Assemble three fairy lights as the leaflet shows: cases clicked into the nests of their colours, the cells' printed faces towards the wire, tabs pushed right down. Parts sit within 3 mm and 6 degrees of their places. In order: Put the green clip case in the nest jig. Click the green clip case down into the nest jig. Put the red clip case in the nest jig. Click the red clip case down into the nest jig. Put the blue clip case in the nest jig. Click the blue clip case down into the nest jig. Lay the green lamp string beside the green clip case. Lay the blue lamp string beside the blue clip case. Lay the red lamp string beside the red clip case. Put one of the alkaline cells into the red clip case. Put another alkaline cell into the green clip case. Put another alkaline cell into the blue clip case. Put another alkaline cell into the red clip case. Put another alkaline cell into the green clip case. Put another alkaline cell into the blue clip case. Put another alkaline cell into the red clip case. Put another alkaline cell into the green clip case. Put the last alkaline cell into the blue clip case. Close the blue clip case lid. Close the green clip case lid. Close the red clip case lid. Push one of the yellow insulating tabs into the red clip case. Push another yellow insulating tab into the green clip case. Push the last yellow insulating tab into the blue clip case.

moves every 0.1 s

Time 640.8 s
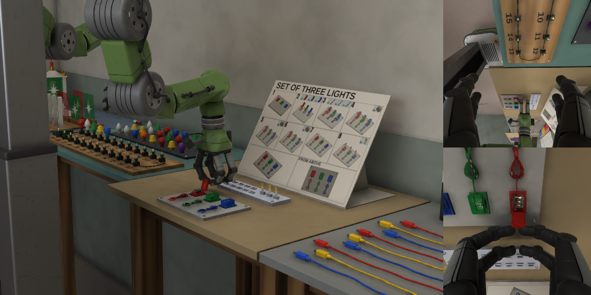C513 R494621665505600503440501580005t518490631i518510631m482511631r482490631e453553597 L433578732521593469583501556126t518574647i518426647m482426647r482574647e390530681

R478500486
R481501485
R484503487
R490506491
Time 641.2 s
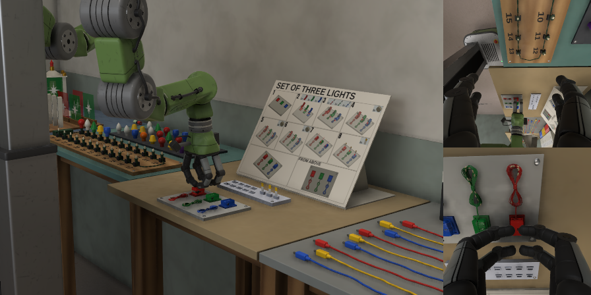C513 R486622660505600503440500580004t518490630i518510630m482511631r482490631e448553589 L433578732520593469583501556126t518574647i518426647m482426647r482574647e390530681

R494509495
R497512497
R497514497
R499515497
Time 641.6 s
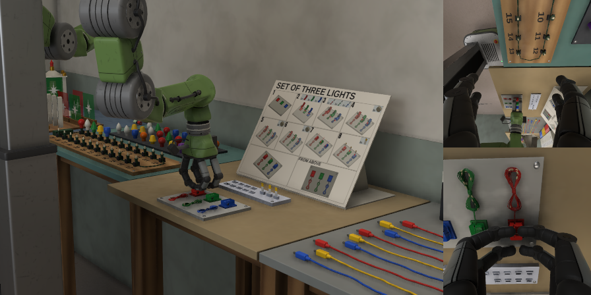C513 R485624660504600503440500580002t518491627i518508627m482511631r482490631e448553589 L433578732521593469583500556126t518574647i518426647m482426647r482574647e390530681

R499517497t500498504i500503504
R500517496m500499499r500501499
Rt500499503i500499502m500495497r500505497
Rt500502502i500496501m500491495r500508495
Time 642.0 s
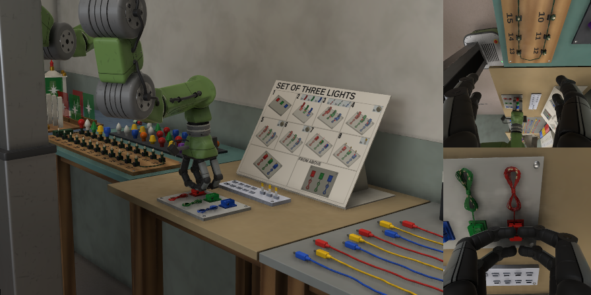C513 R485624660503600503440500580000t518493624i518507624m482507628r482494628e449553590 L432578732521593469583500556126t518574647i518426647m482426647r482574647e390530681

Rt500503502i500494500m500491495r500509495
R500513496r500506497
R500507495t500499505i500498504m500497499r500503499
R500499495t500495506i500504506m500504501r500496501
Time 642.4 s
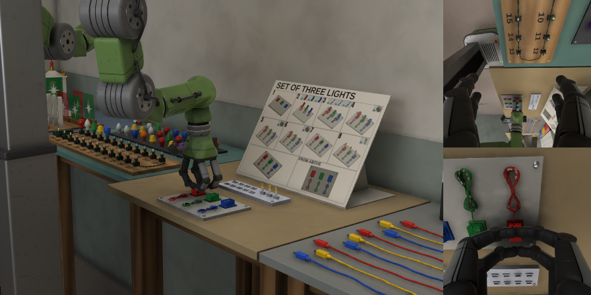C513 R485624660503600503440500580000t518494625i518507625m482506628r482494628e449553590 L433578732521593469583500556126t518574647i518426647m482426647r482574647e390530681

R500489496t500492506i500507506m500508502r500492502
R501478497t500491505i500508505m500508502r500492502
R503474498
R507477498500500501500t500499501
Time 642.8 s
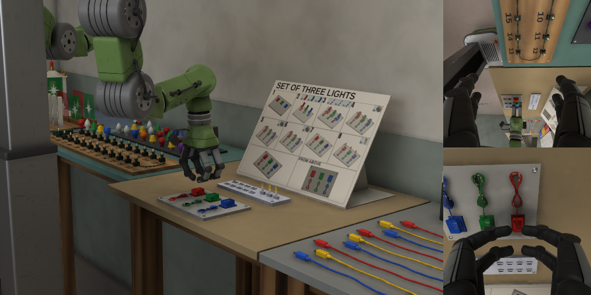C513 R486616659504600503440500580014t518485631i518514631m482514630r482486630e448552589 L433578732520593469583501556126t518574647i518426647m482426647r482574647e390530681

R517487497498500503500
R528494497497500504500
R540499495495500505500
R548499494494500506500
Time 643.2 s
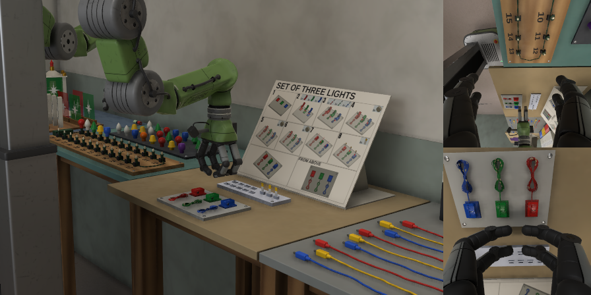C513 R499614657497600498440500580014t518485631i518515631m482515630r482486630e452552596 L433578732521593469583501556126t518574647i518426647m482426647r482574647e390530681

R551498493494500507500
R549498493495500507500
R541499494496500505500
R531501494496500504500
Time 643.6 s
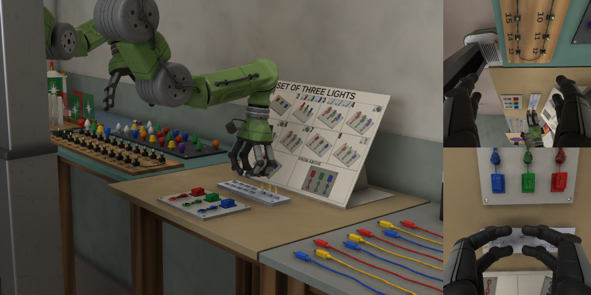C513 R519614654487599491440499580014t518485631i518515631m482515630r482485630e469548609 L433578732520593469583501556126t518574647i518426647m482426647r482574647e390530681

R518505496
R508508498
R502506499
R500502500
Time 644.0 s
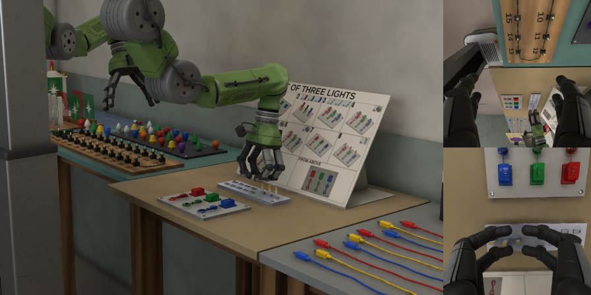C513 R521616654486599490440500580014t518485631i518515631m482515630r482485630e471548611 L433578732520593469583501556126t518574647i518426647m482426647r482574647e390530681

R499500500500500500500
hold
hold
R499502499
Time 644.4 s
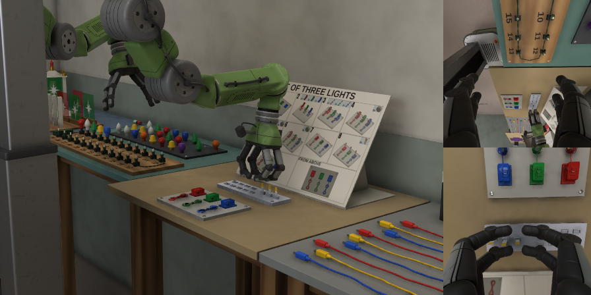C513 R521616654486598490440500580014t518485631i518515631m482515630r482485630e471548611 L433578732520593469583501556126t518574647i518426647m482426647r482574647e390530681

R499505498
R499506498
R499505499
hold
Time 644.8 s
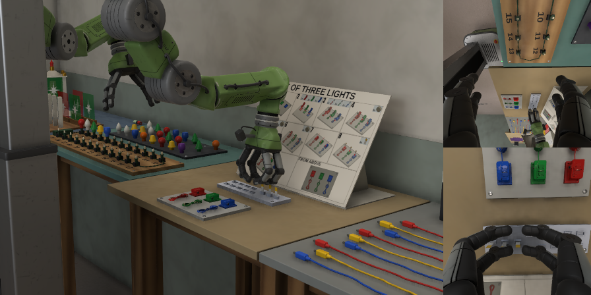C513 R521618654486598490440500580014t518485631i518515631m482515630r482486630e471548611 L433578732520593469583501556126t518574647i518426647m482426647r482574647e390530681

hold
R499500499
hold
hold
hold
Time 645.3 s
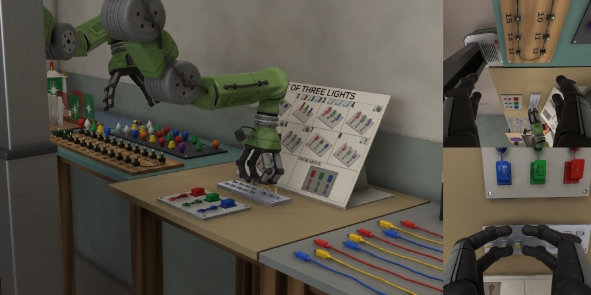C513 R521618654486599490440500580014t518485631i518515631m482515630r482486630e471548611 L433578732520593469583501556126t518574647i518426647m482426647r482574647e390530681

Rt500506500i500495500m500495500r500504501
hold
Rt500505500i500495500m500495500r500505500
Rt500504500i500495500m500495500r500505500
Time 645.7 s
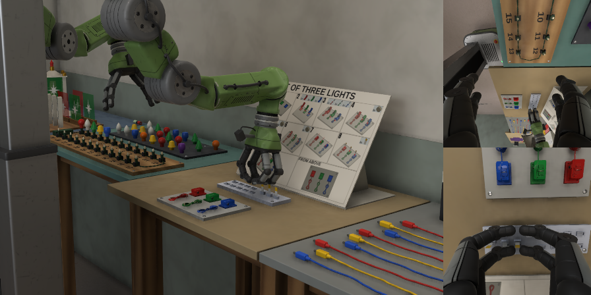C513 R521619654486598490440500580003t518491631i518510631m482510631r482491630e471548611 L433578732520593469583501556126t518574647i518426647m482426647r482574647e390530681

Rt500503500i500495500m500495500r500505500
Rt500504500i500495500m500499500r500500499
Rt500501498i500496497m500495497r500505497
Rt500502497i500495496m500493496r500507496
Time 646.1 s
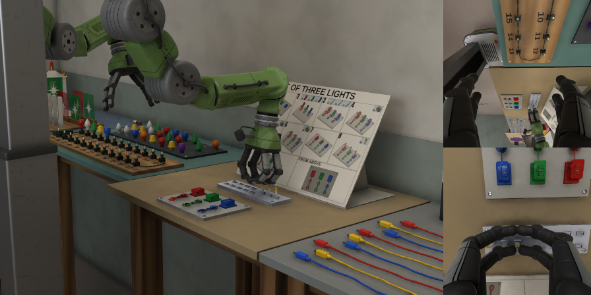C513 R521619654486599490440500580000t518494631i518507631m482509631r482490631e471548611 L433578732520593469583501556126t518574647i518426647m482426647r482574647e390530681

R500498499t500500498i500498498m500497498r500504498
R500494499t500500499i500499499
R500490499
R499487499
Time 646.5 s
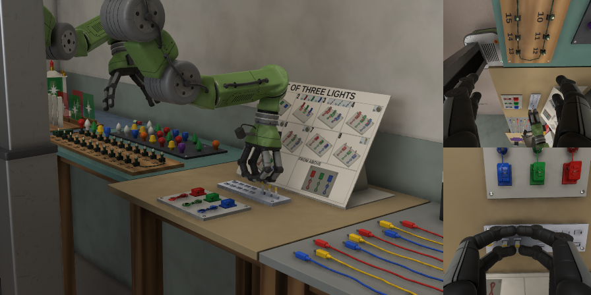C513 R521616654486599490440500580000t518493630i518506630m482509631r482491631e470548610 L433578732520593469583501556126t518574647i518426647m482426647r482574647e390530681

R497485499
R494483500
R487486500499500500500
R478493500499500501500
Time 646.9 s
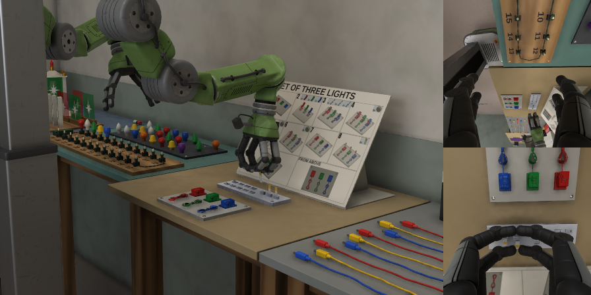C513 R518610654486599489440500580000t518493630i518506630m482509631r482491631e469547609 L433578732520593469583501556126t518574647i518426647m482426647r482574647e390530681

R469498501499500501500
R461500501499500501500
R454500501499500502500
R449499501498500502500
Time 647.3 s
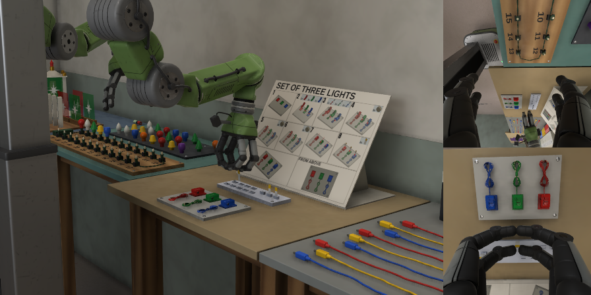C513 R501610655485598488440501580000t518493630i518506630m482509631r482491631e458549603 L433578732520593469583501556126t518574647i518426647m482426647r482574647e390530681

R450499501498500502500
R455500501499500502500
R464502501
R472504500499500502500
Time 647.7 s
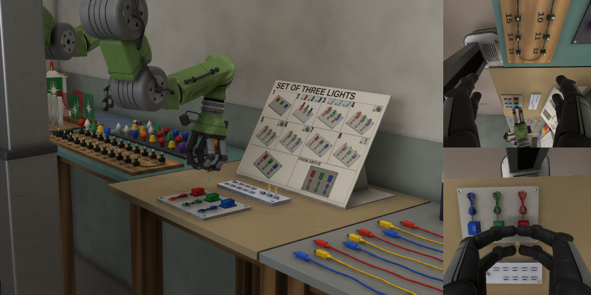C513 R485610655484598486440501580000t518493630i518506630m482509631r482491631e454550599 L433578732520593469583501556126t518574647i518426647m482426647r482574647e390530681

R482507500
R491510500
R497508500
R499504499
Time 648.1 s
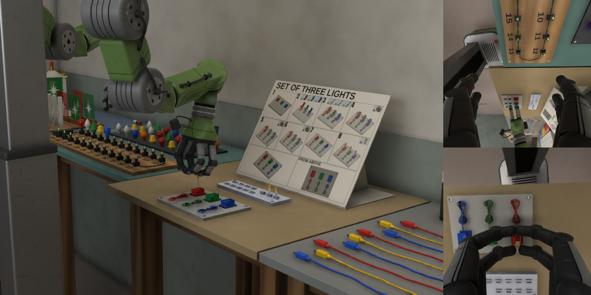C513 R480613656482597485440502580000t518493630i518506630m482509631r482491631e453551598 L433578732520593469583501556126t518574647i518426647m482426647r482574647e390530681

hold
hold
R500500499499501501500
R500501500498501502500
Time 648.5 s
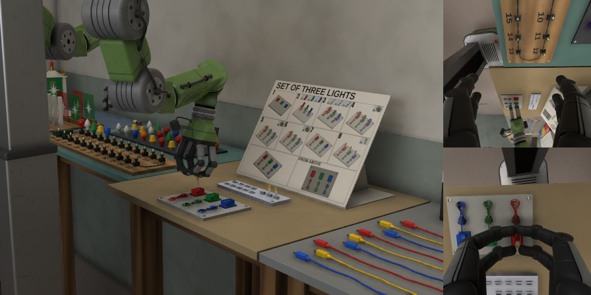C513 R480614655481597484440502580000t518493630i518506630m482509631r482491631e453551598 L433578732521593469583501556126t518574647i518426647m482426647r482574647e390530681

R500502500499500502500
R500502500
R500503499500500501500
R500502499
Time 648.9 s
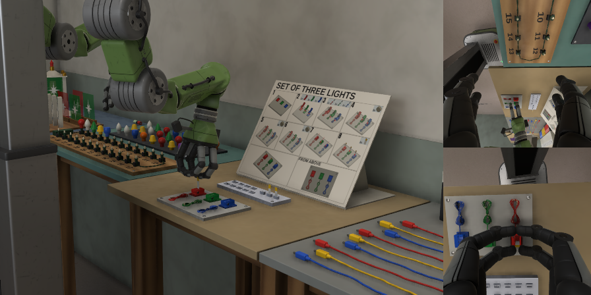C513 R480615656479596484440501580000t518493630i518506630m482509631r482491631e454551599 L433578732520593469583501556126t518574647i518426647m482426647r482574647e390530681

hold
R499501498m500496498
hold
hold
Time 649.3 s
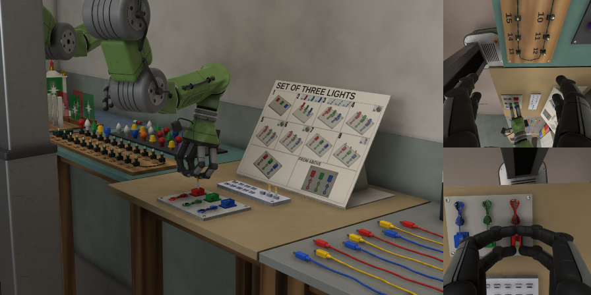C513 R480615656479596484440501580000t518493630i518506630m482510631r482491631e454551599 L433578732521593469583501556126t518574647i518426647m482426647r482574647e390530681

R500499499
R500497499
R499498498
R499501498
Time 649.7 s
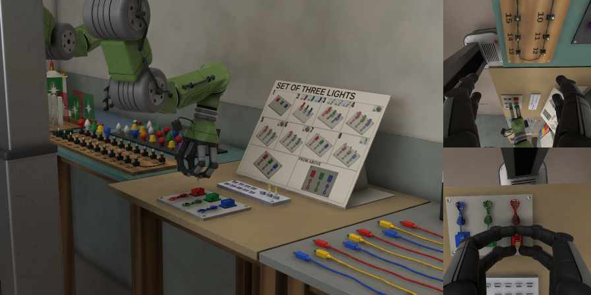C513 R480614656479596483440501580000t518493630i518506630m482509631r482491631e454551599 L433578732520593469583501556126t518574647i518426647m482426647r482574647e390530681

R499503498
R500502499
R500501499
hold
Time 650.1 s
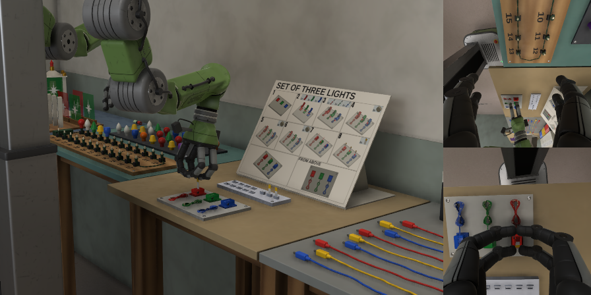C513 R480615655479596483440501580000t518493630i518506630m482509631r482491631e454551599 L433578732520593469583501556126t518574647i518426647m482426647r482574647e390530681

hold
hold
R500502499
R500505499
R500507500
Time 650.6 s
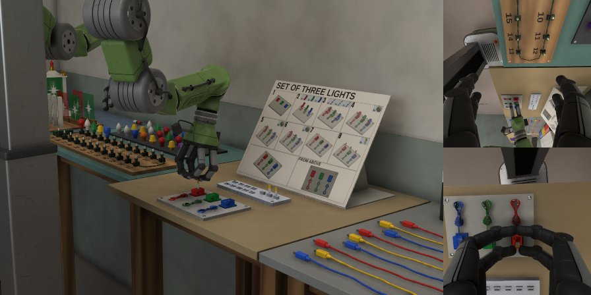C513 R480617655479596483440501580000t518493630i518506630m482509631r482491631e454551599 L433578732520593469583501556126t518574647i518426647m482426647r482574647e390530681

R500507500
hold
hold
hold
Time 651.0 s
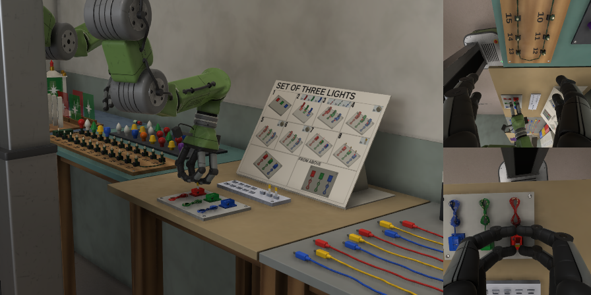C513 R480618656479596483440501580000t518493630i518506630m482509631r482491631e454552600 L433578732520593469583501556126t518574647i518426647m482426647r482574647e390530681

hold
Ri500499499
Rt500499500i500501500m500498499r500501499
Rt500495500i500505500m500502499r500498499
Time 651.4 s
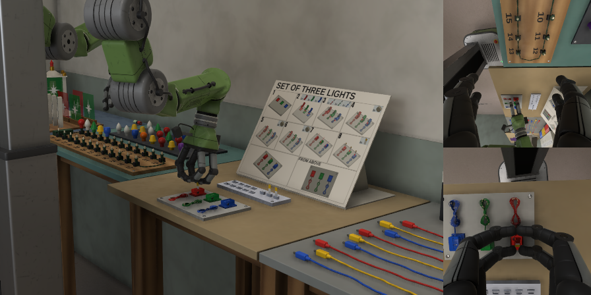C513 R480618656479596483440501580000t518492630i518507630m482509631r482491631e454552599 L433578732520593469583501556126t518574647i518426647m482426647r482574647e390530681

Rt500493501i500508501m500505500r500495500
Rr500495500
hold
hold
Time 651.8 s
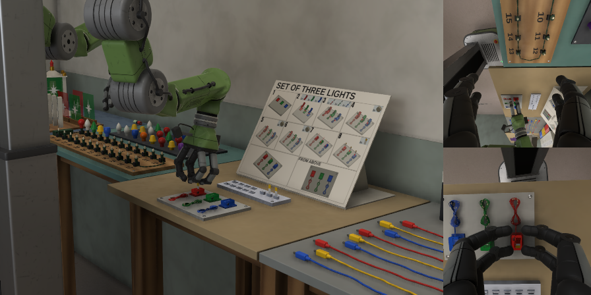C513 R480618656479596483440501580013t518485631i518514631m482514631r482486631e454552599 L433578732520593469583501556126t518574647i518426647m482426647r482574647e390530681

Rm500501500
R500499499
R500493499
R500488499
R502486499
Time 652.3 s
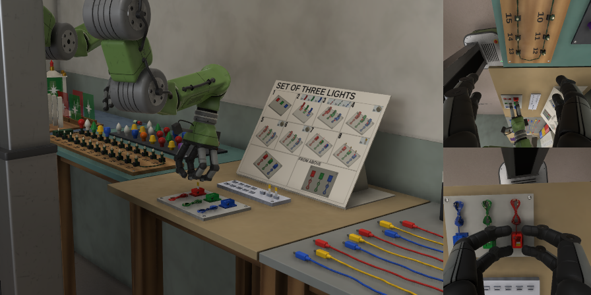C513 R480615655479596484440501580013t518485631i518514631m482515631r482485631e454551599 L433578732520593469583501556126t518574647i518426647m482426647r482574647e390530681

R506488499
R515493497500500499500
R524497495
R535499494501500498500
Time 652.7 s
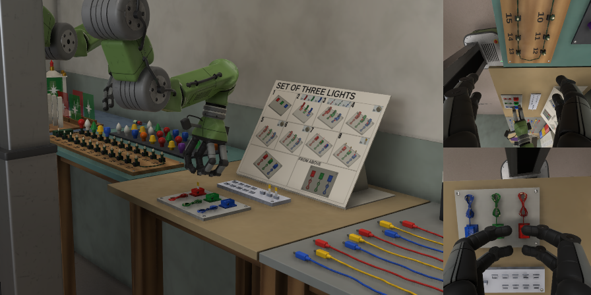C513 R487613654480597484440501580013t518485631i518515631m482515631r482485631e455550601 L433578732521593469583501556126t518574647i518426647m482426647r482574647e390530681

R543500493502500498500
R551500492503500497500
R555500491502500497500
R553500491502500497500
